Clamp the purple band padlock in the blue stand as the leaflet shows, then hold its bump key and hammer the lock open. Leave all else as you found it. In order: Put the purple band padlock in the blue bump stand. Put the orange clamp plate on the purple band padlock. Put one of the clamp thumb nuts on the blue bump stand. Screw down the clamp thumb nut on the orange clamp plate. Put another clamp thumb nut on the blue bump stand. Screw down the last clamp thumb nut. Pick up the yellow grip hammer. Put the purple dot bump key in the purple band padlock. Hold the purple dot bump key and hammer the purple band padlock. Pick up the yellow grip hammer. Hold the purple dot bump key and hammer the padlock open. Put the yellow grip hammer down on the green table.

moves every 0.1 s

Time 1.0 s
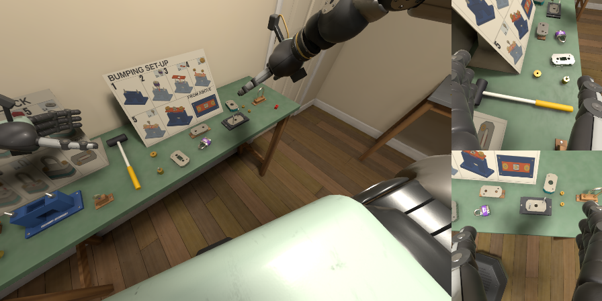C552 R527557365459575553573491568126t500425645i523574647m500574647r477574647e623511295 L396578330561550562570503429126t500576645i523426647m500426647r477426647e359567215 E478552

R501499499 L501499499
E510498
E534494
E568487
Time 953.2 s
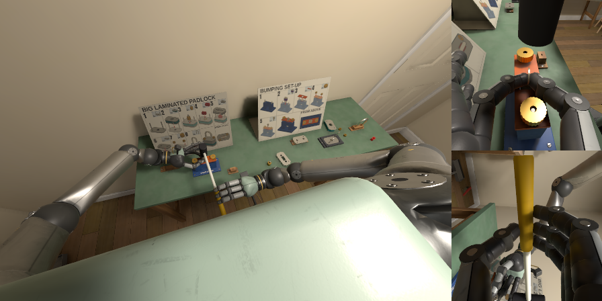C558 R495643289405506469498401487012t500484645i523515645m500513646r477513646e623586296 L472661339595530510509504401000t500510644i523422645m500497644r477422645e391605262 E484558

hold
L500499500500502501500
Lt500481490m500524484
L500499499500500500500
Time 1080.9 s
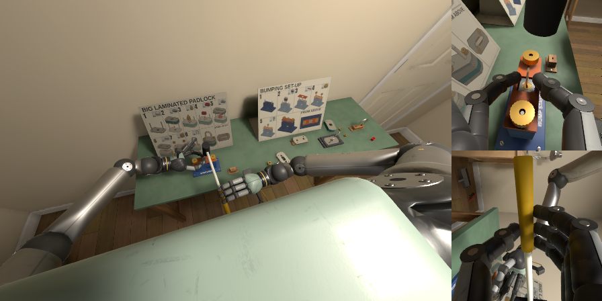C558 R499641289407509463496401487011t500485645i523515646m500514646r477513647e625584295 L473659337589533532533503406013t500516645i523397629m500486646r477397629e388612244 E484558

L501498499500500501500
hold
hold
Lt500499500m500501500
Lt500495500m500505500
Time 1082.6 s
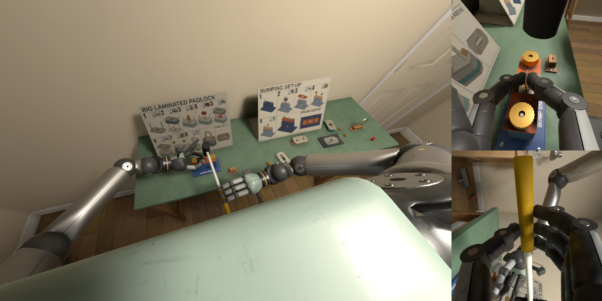C558 R499641289407509463496401487011t500485645i523515646m500514646r477513647e625584295 L473659337588534532533504406000t500507644i523406636m500494646r477406636e388612244 E484558

L499500499500502500500i500506504r500507504
L499502499500504500500
L499503499i500504502r500505503
L499505498i500504502r500507504
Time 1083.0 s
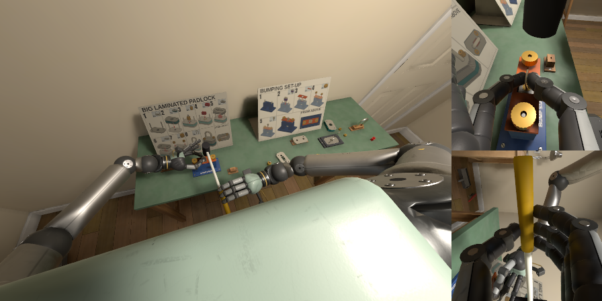C558 R499641289407509463496401487011t500485645i523515646m500514646r477513647e625584295 L473660338590533529530504405000t500507644i523413641m500494646r477413641e388611247 E484558

L499507498i500504502
L499508498i500505502
L499509498
Li500505502r500502501
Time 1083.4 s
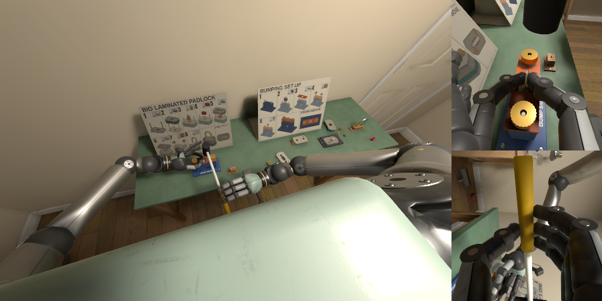C558 R499641289407509463496401487011t500485645i523515646m500514646r477513647e625584295 L473661338590533529530504405000t500507644i523419643m500494646r477419644e389611248 E484558

L499503499
L499499498
hold
hold
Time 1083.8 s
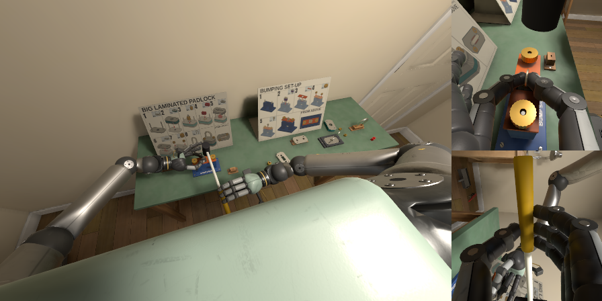C558 R499641289407509463496401487011t500485645i523515646m500514646r477513647e625584295 L473661337589534529530504405000t500507644i523421644m500494646r477420645e389611247 E484558

hold
R496507504497500498500e494504506 L499499499
R493513508493500496500e489509509
R494510506495500497500
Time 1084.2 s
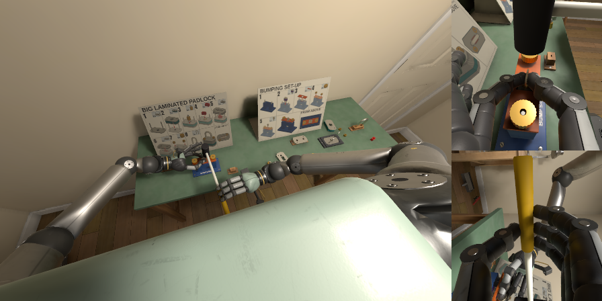C558 R498645291408510463492401494011t500485645i523515646m500514646r477514647e623586297 L473661337589534529530503405000t500507644i523421644m500494646r477420645e389611247 E484558

hold
hold
hold
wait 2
R500499498
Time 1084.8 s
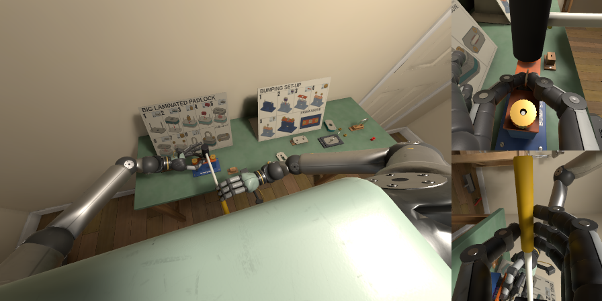C558 R497646291408510463492401494011t500485645i523515646m500514646r477514647e622587297 L473661337589534529530503405000t500508644i523421644m500494646r477420645e389611247 E484558

hold
hold
hold
L500499497500492500500
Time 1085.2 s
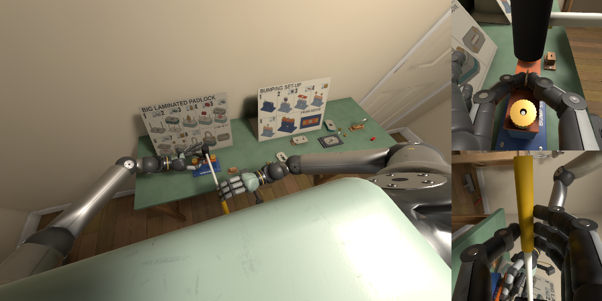C558 R498645291408510463492401494011t500485645i523515646m500514646r477514647e622586297 L473661337589534531531504405000t500508644i523421644m500495646r477420645e389611247 E484558

L501499495500486500500
L501499495500490500500
L500499496500496500500
hold
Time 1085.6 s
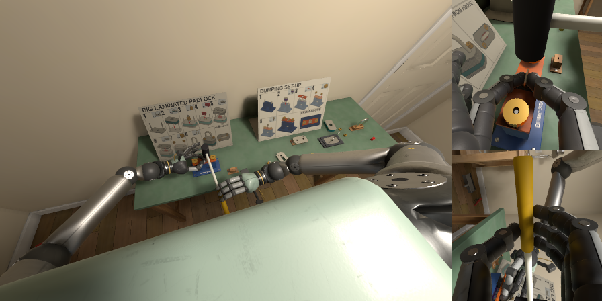C558 R498645291408510463492401494011t500485645i523515646m500514646r477514647e622586297 L473661337584534542543504410000t500507644i523421644m500494646r477420645e389614238 E484558

hold
L500499500500510500500
L500500503500521500500
L499500505500525499500
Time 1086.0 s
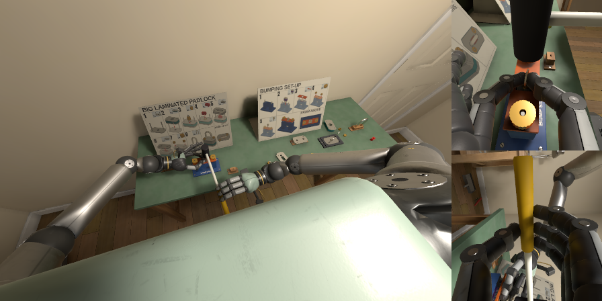C558 R498645291408510463492401494011t500485645i523515646m500514646r477514647e623586297 L473661338591534525525504403000t500507644i523421644m500494646r477420645e389611248 E484558

R500500500 L499499505500523500500
L499499504500514501500
L499499502500505500500
Li500501501m500530480
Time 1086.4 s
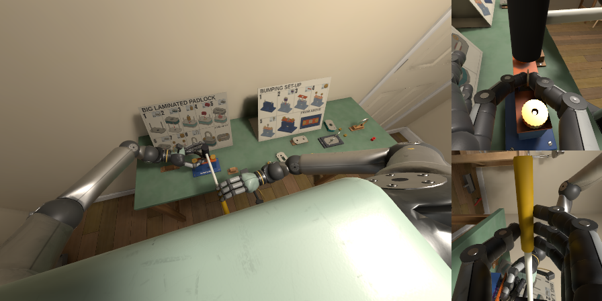C558 R498646291408510463492401494011t500485645i523515646m500514646r477514647e622586297 L473661338594533508508503400000t500509644i523421645m500496646r477420645e392605264 E484558

hold
R498499499501500500500
R495495497505500501500
R492491495508500503500
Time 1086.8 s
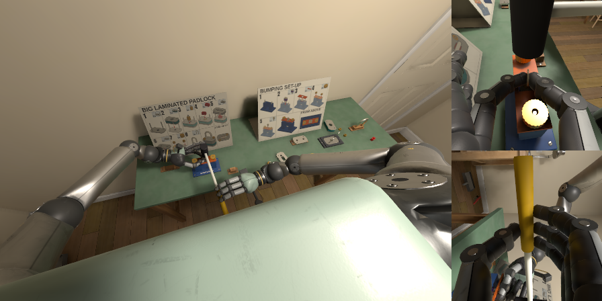C558 R496644290408511463493401490011t500485645i523515646m500514646r477514647e622586297 L473661338594533508507503400000t500509644i523422645m500496646r477420645e392605264 E484558

R494493496
hold
Rt500520491m500486494r500488495
hold
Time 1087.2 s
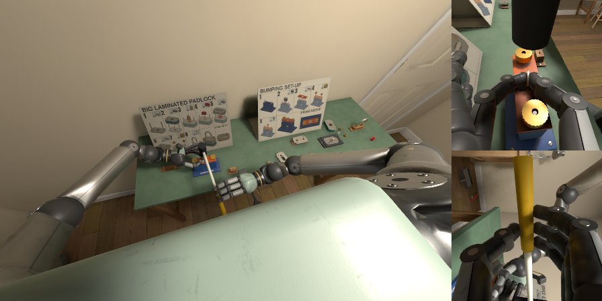C558 R495643290408510463494401487011t500485645i523515646m500514646r477513647e622586297 L473661338594533508507503400000t500509644i523422645m500496646r477420645e392605264 E484558

R500499500501500500500 Lt500483491m500523486
Lt500494497m500508496
Lt500501500m500500501
L500499500m500499500
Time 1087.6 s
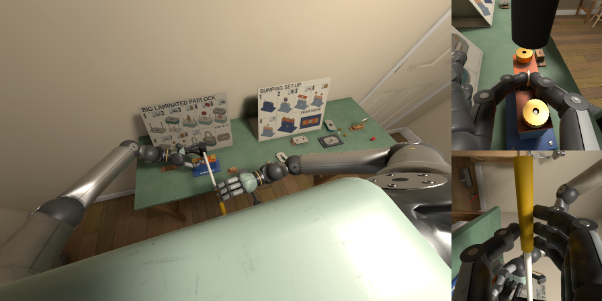C558 R495643290408511463494401487011t500484645i523515646m500514646r477513647e622586297 L473661338594533508508503400000t500511645i523422645m500495646r477420645e392605264 E484558

hold
Lt500500499m500499499
Lt500502499m500497499
Lt500505499i500492496m500493500r500492496
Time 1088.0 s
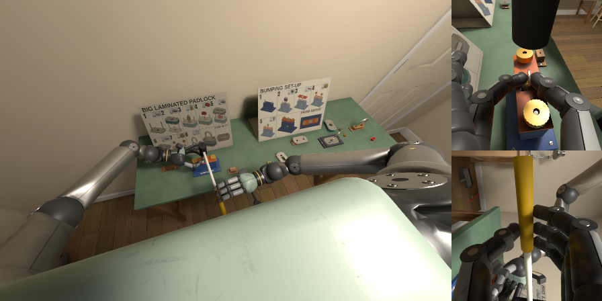C558 R495643290408511463494401487011t500484645i523515646m500514646r477513647e622586297 L473661339594533508508504400002t500513645i523422645m500493645r477420645e392605264 E484558

Lt500506500i500486492m500493501r500487492
Lt500506500i500482488r500487492
L500499498500499500500i500487491r500488492
L500500496500493500500i500490492r500489491
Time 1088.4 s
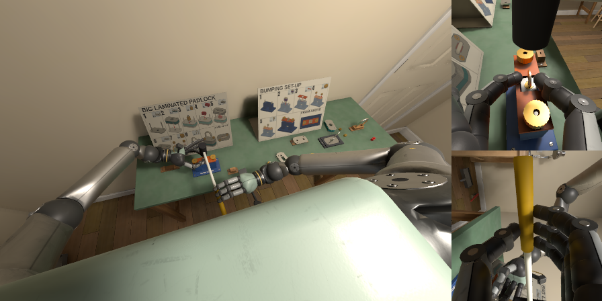C558 R495643290408511463494401487011t500484645i523515646m500514646r477513647e622586297 L473661338594533510509503401013t500518644i523404634m500487646r477404635e392605263 E484558

L500500495500486500500i500494496m500499500r500492493
L500500494500483500500t500500501i500496497
L500500494500484500500t500500501i500497498r500498498
L500499497500490500500t500499501r500495496
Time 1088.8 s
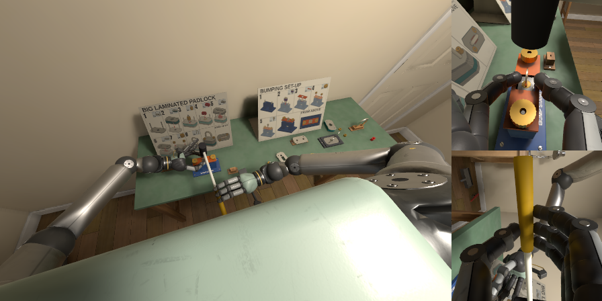C558 R495643290408511463494401487011t500484645i523515646m500514646r477513647e623586297 L473661337589534530531503405014t500518645i523398630m500486646r477403634e389612247 E484558

hold
R500500500 L500499501501499500500
Lt500499500
hold
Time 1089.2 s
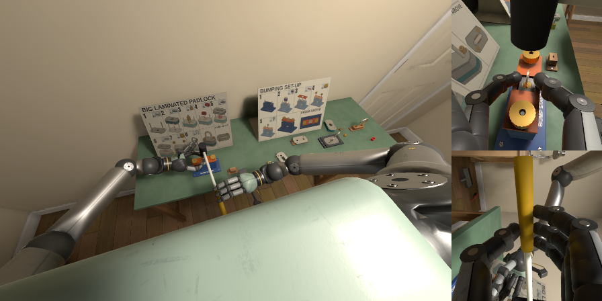C558 R495643290408511463494401487011t500484645i523515646m500514646r477513647e622586297 L473661337588534532533504406014t500518645i523398629m500486646r477399630e389613244 E484558

hold
L498500498500500498500
L497501497501500497500t500499499
L498501498501500498500
